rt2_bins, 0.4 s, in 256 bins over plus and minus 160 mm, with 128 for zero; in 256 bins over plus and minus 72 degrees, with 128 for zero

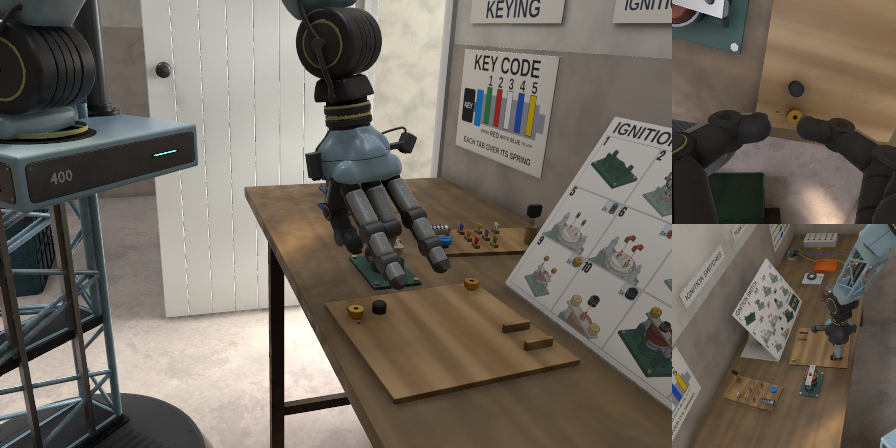R 594 86 88, 15 4 -99, 84 -53 11, 22, tips 0 -24 157, 30 125 157, 0 21 160, -30 122 159. Camera 887 -555 376, -44 83 -33, 88 48 3

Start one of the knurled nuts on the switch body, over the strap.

0 133 105 101 125 142 172 217 128 128 128 128 128 128 128 128 128 128 128 128
